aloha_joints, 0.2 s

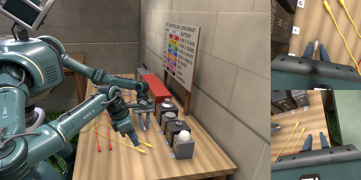R joints 43 70 -42 123 62 -83 45, 447 -317 142, 41 1 -91, 1 -100 0, 26. L joints 57 2 -58 58 64 -77 -46, 542 -65 18, 1 -41 -91, -100 -1 -1, 26. Torso joints 405. Base. Camera 350 -854 579, 16 90 -40, 99 -17 1
[0.999, 0.030, -1.019, 1.004, 1.110, -1.339, -0.808, 0.23, 0.753, 1.227, -0.737, 2.150, 1.090, -1.441, 0.783, 0.23, 0.405, 0.000, 0.000, 0.000]

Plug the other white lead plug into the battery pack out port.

[0.996, 0.029, -1.020, 1.001, 1.107, -1.334, -0.811, 0.23, 0.753, 1.227, -0.737, 2.150, 1.090, -1.441, 0.783, 0.23, 0.405, 0.000, 0.000, -0.001]
